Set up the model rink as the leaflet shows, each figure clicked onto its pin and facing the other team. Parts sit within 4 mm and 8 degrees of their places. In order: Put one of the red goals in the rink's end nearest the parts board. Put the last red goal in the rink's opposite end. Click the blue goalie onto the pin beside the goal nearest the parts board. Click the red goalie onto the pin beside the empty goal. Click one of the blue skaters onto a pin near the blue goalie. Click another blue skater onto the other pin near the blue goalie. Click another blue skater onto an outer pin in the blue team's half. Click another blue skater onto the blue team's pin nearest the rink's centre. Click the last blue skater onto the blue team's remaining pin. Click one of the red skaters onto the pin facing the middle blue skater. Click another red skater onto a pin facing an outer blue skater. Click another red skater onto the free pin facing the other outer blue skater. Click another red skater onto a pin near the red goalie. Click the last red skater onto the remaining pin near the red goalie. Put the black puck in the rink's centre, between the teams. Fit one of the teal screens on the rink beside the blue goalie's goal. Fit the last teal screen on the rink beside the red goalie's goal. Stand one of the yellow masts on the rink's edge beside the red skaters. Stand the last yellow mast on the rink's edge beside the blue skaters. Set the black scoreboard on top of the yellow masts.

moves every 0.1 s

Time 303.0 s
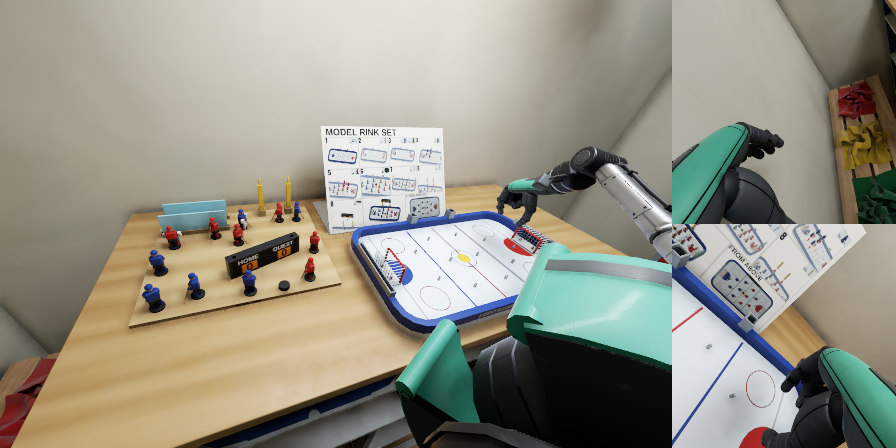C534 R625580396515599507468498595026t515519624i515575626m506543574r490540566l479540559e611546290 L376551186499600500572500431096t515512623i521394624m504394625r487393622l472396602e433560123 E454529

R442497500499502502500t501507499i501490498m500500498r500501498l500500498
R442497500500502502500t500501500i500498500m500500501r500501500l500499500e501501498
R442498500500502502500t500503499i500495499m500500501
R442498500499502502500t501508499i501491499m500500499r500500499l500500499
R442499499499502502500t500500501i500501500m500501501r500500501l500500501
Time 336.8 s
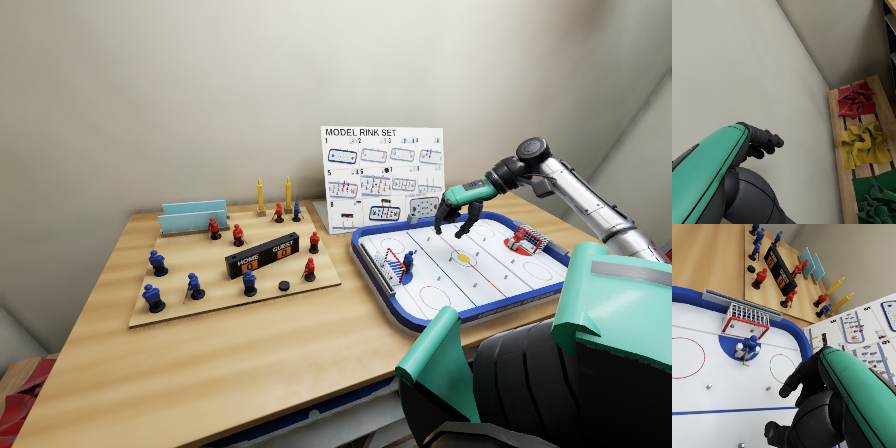C534 R574581372500600500401500512016t515525625i515569625m507543574r490541566l478539560e609552292 L376552187499600500572500431096t515512623i521394624m504394625r487393622l472396602e433560123 E454529

R441500482499472501500
R441500483500472501500
R442500483500472501500e490495521
R442500483500473501500e487495525
R442500483500473501500
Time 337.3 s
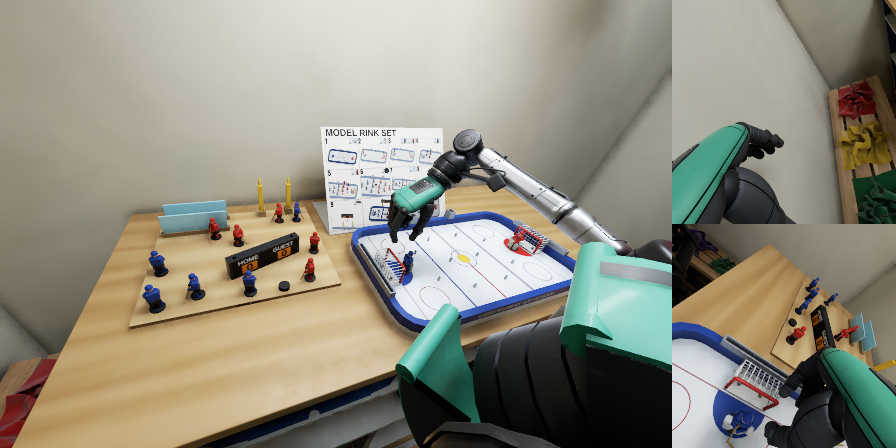C534 R544581363500600500407500464016t515525625i515569625m507543574r490541566l478539560e605549302 L376552187499600500572500431096t515512623i521394624m504394625r487393622l472396602e433560123 E454529

R442501482500473500500
R442500482500473500500
R443500483500473501500
R443501483500473501500
R443502483500473501500
